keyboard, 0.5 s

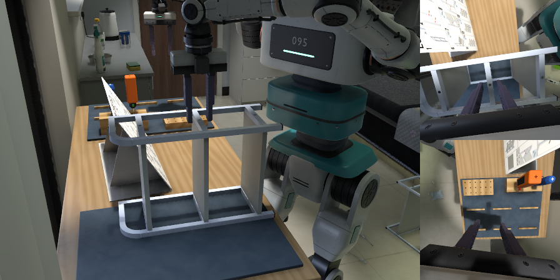R -205 386 1680, 0 100 0, -100 0 -8, 58. L -26 375 927, 0 100 0, 97 0 24, 40. Base. Camera 675, 0 43 90, 100 0 0

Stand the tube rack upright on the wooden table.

L> f67
